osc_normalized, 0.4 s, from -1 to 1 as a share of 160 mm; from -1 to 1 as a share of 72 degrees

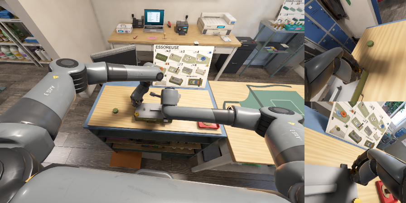R 533 -62 83, 0 1 -100, 90 -43 0, 17, tips 16 30 123, 25 63 125, 6 63 124, -14 43 56. L 524 140 83, 0 0 -100, 83 -55 0, 17, tips 17 -28 124, 25 -61 126, 6 -62 125, -14 -43 56. Base. Head 6 53. Camera 124 8 642, 60 6 -80, 10 -99 0

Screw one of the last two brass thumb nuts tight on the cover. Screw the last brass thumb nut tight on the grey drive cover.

[0.000, 0.000, 0.000, 0.001, 0.000, 0.004, 0.64, -0.018, -0.110, 0.031, 0.006, 0.064, 0.018, 0.000, 0.052, 0.014, 0.000, 0.000, 0.000, -0.003, 0.002, 0.001, 0.000, 0.002, 0.002, 0.63, -0.012, 0.090, 0.023, 0.006, -0.076, 0.022, 0.000, -0.027, 0.009, 0.000, 0.000, 0.000, 0.000, 0.000, 0.000, 0.000, 0.000]
